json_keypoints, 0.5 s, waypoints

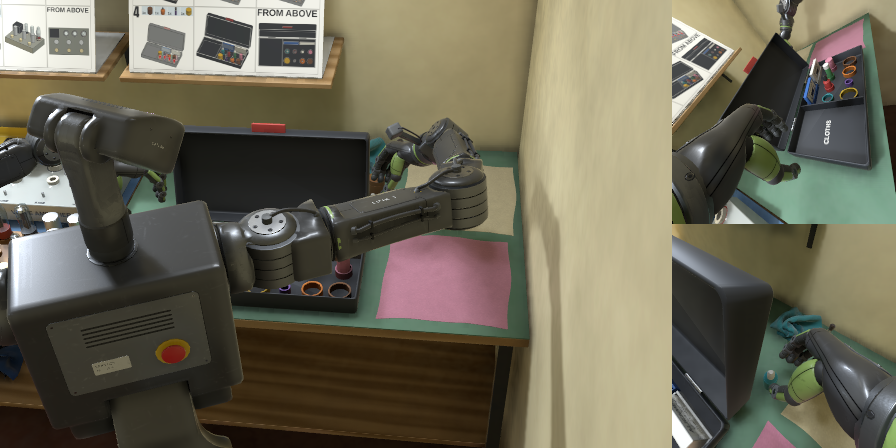R 453 -538 912, 5 47 -88, 100 -8 1, 44, tips 15 17 125, 21 76 125, 4 76 125, -12 77 122, -28 79 109. L 450 -45 991, 2 -17 -98, -19 97 -17, 55, tips 15 -12 124, 21 -82 125, 4 -82 126, -13 -82 122, -28 -85 109. Base. Camera -879 -81 1953, 75 -20 -63, -29 -96 -4
{"right": {"points": [446.6, -594.3, 1018.3, 420.8, -535.6, 912.0, 484.3, -540.9, 912.7], "thumb": [15.1, 17.4, 124.5], "index": [20.9, 76.0, 125.4], "middle": [4.2, 76.3, 125.3], "ring": [-12.2, 77.4, 121.6], "little": [-27.6, 79.3, 109.3]}, "left": {"points": [447.0, -24.3, 1108.7, 442.5, -8.8, 984.0, 456.6, -81.5, 997.1], "thumb": [15.2, -11.5, 124.1], "index": [21.3, -81.6, 125.4], "middle": [3.6, -81.9, 125.5], "ring": [-12.8, -82.3, 121.7], "little": [-27.6, -84.6, 109.2]}, "base": [0.0, 0.0, 0.000]}

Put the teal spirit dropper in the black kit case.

{"right": {"points": [447.4, -578.5, 970.6, 421.3, -519.8, 864.4, 485.0, -525.1, 865.0], "thumb": [15.3, 17.7, 124.6], "index": [20.9, 75.0, 125.4], "middle": [4.2, 76.2, 124.5], "ring": [-12.2, 76.8, 121.6], "little": [-27.5, 79.1, 109.3]}, "left": {"points": [447.0, -24.6, 1108.7, 442.5, -8.9, 984.0, 456.6, -81.8, 997.1], "thumb": [15.5, -11.9, 124.1], "index": [20.5, -81.2, 125.5], "middle": [3.6, -81.4, 125.6], "ring": [-12.7, -82.5, 121.7], "little": [-27.4, -84.6, 109.2]}}
